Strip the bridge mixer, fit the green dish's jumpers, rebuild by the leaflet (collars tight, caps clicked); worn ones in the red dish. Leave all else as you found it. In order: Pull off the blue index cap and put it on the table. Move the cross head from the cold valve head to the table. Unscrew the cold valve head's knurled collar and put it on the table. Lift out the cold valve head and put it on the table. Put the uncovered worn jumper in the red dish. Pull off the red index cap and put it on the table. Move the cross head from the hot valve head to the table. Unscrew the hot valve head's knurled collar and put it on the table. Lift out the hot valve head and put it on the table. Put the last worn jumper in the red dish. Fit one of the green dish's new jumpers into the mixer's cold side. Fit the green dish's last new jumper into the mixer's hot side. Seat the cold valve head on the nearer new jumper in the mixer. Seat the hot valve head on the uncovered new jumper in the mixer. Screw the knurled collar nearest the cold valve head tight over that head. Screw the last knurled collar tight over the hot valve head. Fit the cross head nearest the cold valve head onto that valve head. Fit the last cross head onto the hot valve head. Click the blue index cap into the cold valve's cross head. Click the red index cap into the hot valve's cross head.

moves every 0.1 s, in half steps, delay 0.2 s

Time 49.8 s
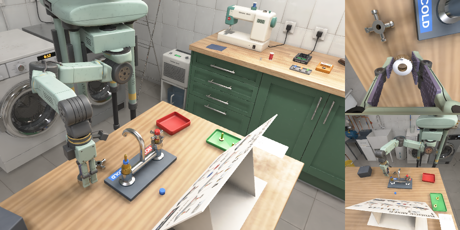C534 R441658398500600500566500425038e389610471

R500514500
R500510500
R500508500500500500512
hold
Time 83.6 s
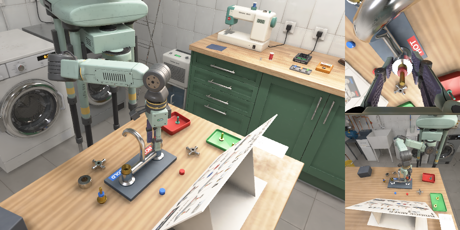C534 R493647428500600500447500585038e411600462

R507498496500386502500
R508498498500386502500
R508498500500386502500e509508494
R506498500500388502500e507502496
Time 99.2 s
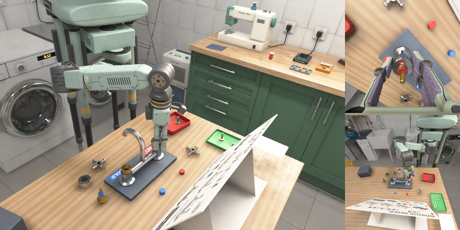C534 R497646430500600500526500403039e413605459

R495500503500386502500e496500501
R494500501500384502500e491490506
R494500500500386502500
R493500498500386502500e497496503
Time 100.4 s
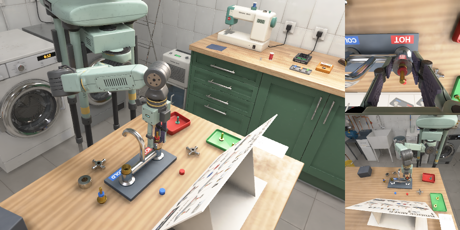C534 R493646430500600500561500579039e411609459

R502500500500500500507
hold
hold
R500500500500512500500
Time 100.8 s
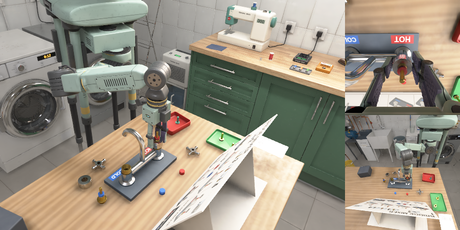C534 R494646430500600500561500579044e411609459

R500500502500550500500
R503500503500588500500
R505500503500606500500
R507500502500608498500
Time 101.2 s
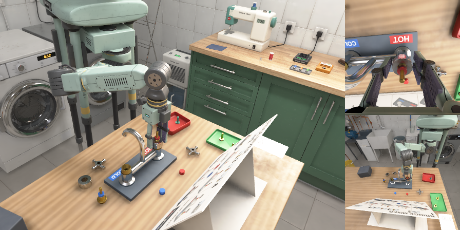C534 R494646430500600500573500569046e411608459

R506500500500608498500e501466512
R506498499500608500500
R506498499500606500500
R506500499500608498500
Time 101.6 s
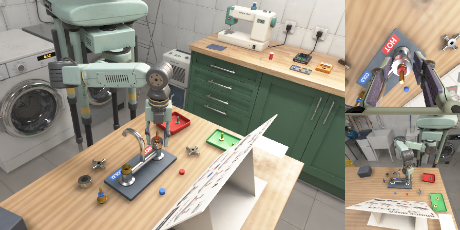C534 R495646431500600500600500495046e412602461

R503500497500610498500e502494501
R503500495500610498500
R504500493500610498500e503508495
R502498493498608499500
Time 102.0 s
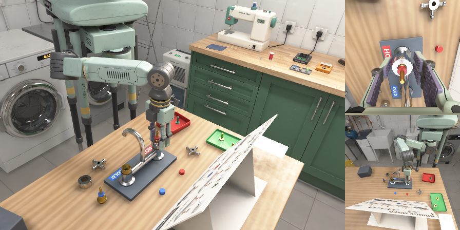C534 R496645430500600500566501425046e413596463

R500500494500608498500e501506498
R499500494500608500500e500504498
R497502495500610500500e500502500
R497500495500608498500e498502500
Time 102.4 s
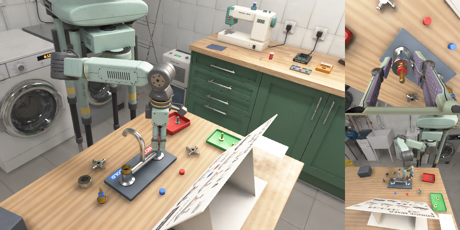C534 R497645429500600500491500400046e413596463

R495500497500610498500
R495500497500596500488e497506497
R498500499500558500500
hold
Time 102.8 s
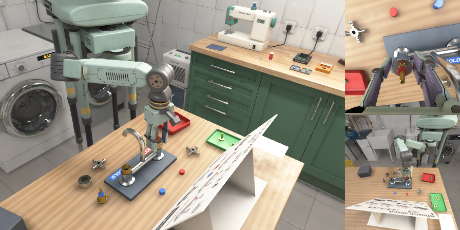C534 R496646428500600500421500439046e413596463

hold
hold
hold
R500500500500490500494
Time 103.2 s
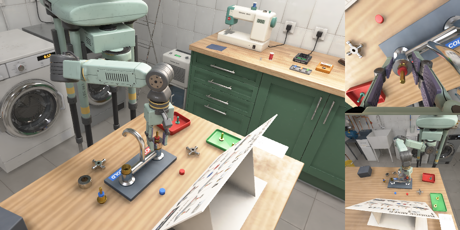C534 R496646428500600500408500461039e413598462

R502500501500450500500
R505500503500412500500
R503500505500396502500e505532486
R503500505500390502500
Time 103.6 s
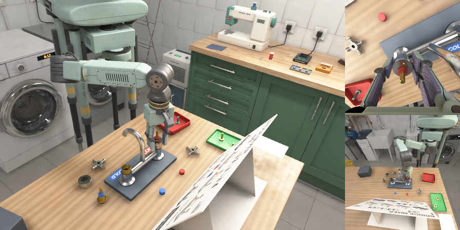C534 R496646428500600500415500447039e413599462

R501498506500392502500
R501498506500394500500e500516494
R500498506500394500500e496500501
R499498504500390500500
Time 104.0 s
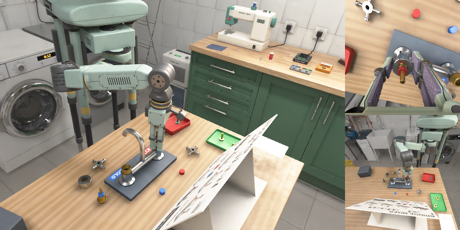C534 R497646429500600500479500402039e414605459

R497498505500392502500e497496503
R497498503500392502500e495490505
R495500503500392502500
R494500501500394502500e495496503
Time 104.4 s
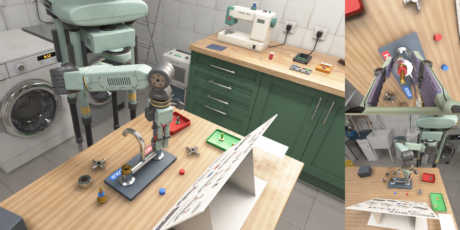C534 R496646430500600500556500417039e413606459

R494498501500392502500e495490505
R494500500500390500500e495496503
R493500498500392500500e495496503
R495500497500390502500
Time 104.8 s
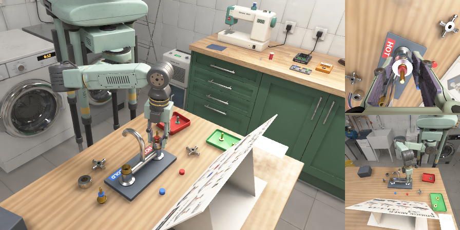C534 R495645431500600500599500484039e412605460

R495500497500392502500
R497500497500402500500
R499496496500442500500
R500494498
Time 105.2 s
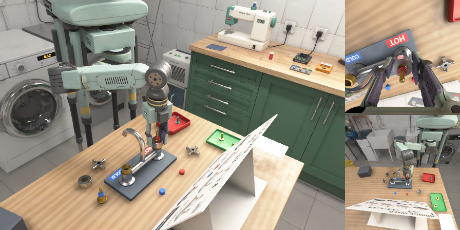C534 R494645431500600500579500561039e411608459

hold
hold
R500498500
R500486500
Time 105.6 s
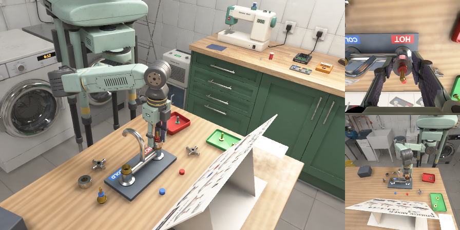C534 R494645430500600500561500579039e412609459

R500468502
R500442502
R500426500500502500500
R500424502500514500500
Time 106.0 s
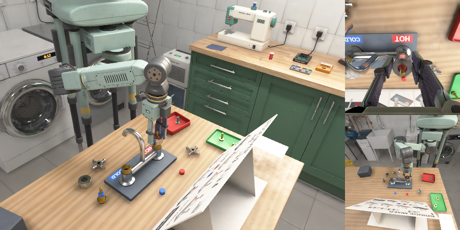C534 R494640430500600500562500579039e412607459

R502440508498528500500
R502472522500542500500
R502500539500552500500e484476517
R501532553500560500500e470484518
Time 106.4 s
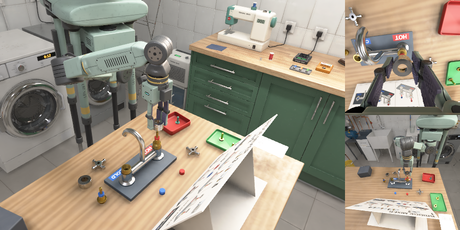C534 R494626432500600500573500569039e415599461

R500558564500566500500e465494517
R500574564501570498500e465502515
R501580562501572498500e470500514
R501582560501572498500e478518502
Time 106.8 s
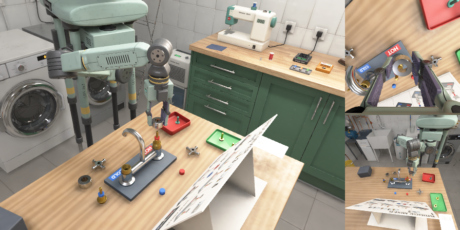C534 R494634444499600499596501529039e410596464

R502578555501570498500e484530494
R501566545501566498500e489516499
R500554539502564500500e493518496
R501534527500554500500e498524490
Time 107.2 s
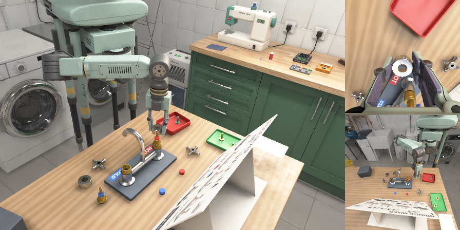C534 R494652456500600500597500476039e405599465

R502522516500546500500e499514494
R500510508500528500500
hold
hold
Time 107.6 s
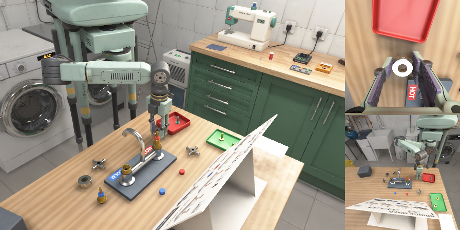C534 R494659461500600500581500441039e404602464

hold
R500506500
R500514500
R500516500
R502514500
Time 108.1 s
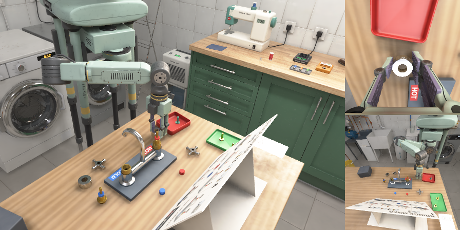C534 R494659462500600500580500440039e404602464

R500510500
R500508500500500500511
hold
hold
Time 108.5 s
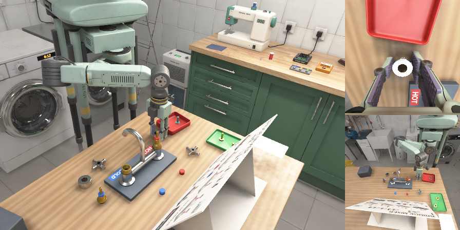C534 R494662461500600500580500440039e404603464

hold
hold
hold
R500486500
R500470498500502500482
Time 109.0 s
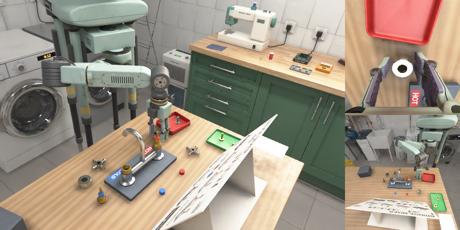C534 R494663461500600500580500440050e404603464

R499446490500514500500
R499426480500530498500
R499418465500550498500e507482504
R500420451500566500500e513482501
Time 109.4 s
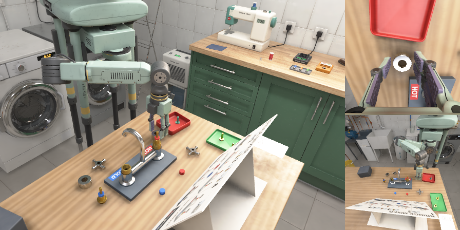C534 R494656460500600500578500437046e404600465

R499422440502576500500
R499422438500584500500e522468507
R499436438500586500500e523476502
R500450434500586500500e526484497
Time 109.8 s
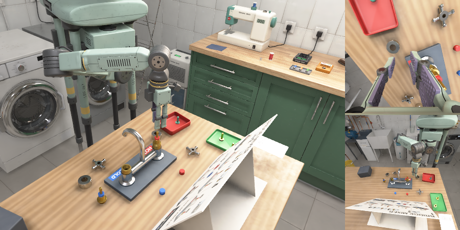C534 R494639450500600500541500409032e406594467

R498470436498582500500e523496492
R497488441498578500500
R499498457498570499500
R499500473498558499500e506494500
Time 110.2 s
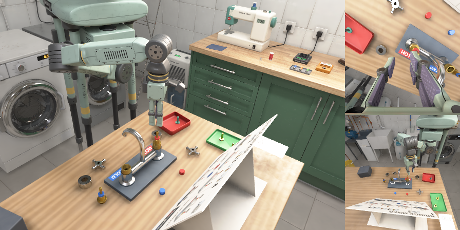C534 R494627437500600501479501402032e412591466

R499500490498534500500e503504497
R501500496
hold
hold
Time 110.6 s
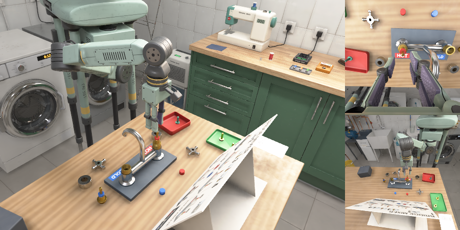C534 R494627430500600500441500419032e414590466

R500516500
R500532500
R498546500
R498552500
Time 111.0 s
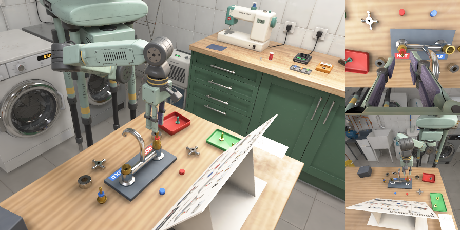C534 R494628430500600500441500419032e414590466

R500548500
R500538500
R500526500
R500516500
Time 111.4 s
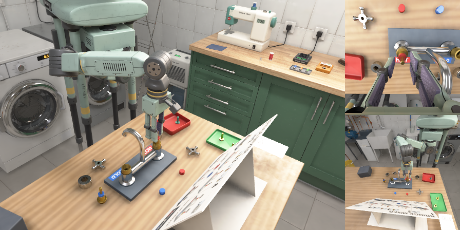C534 R494639430500600500441500419032e411594464

R500506500
hold
R500500500500500500468
hold
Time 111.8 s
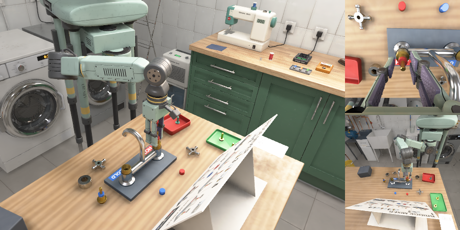C534 R494642430500600500441500419032e411596464

hold
hold
hold
hold
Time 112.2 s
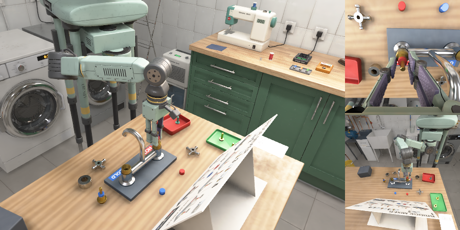C534 R494643430500600500441500419021e411596464

hold
hold
hold
hold
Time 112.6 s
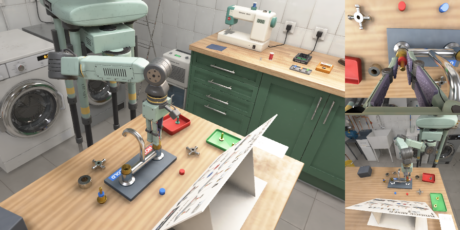C534 R494643430500600500441500419017e411596464

R500484500
R500466500
R500450502
R503444503
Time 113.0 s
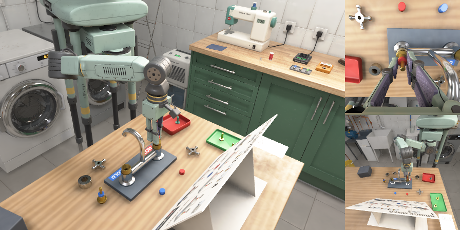C534 R494640430500600500441500419017e411596464

R511462512
R520490520500502500500
R533528533
R542556543
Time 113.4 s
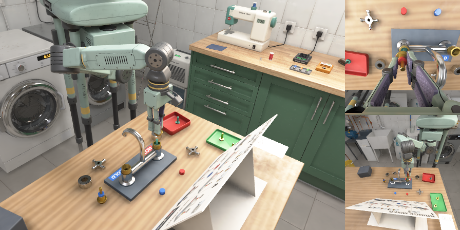C534 R496632433500600500441500419017e414591465

R544574544e514542474
R542576543e516556467
R537570538e518544475
R531556533
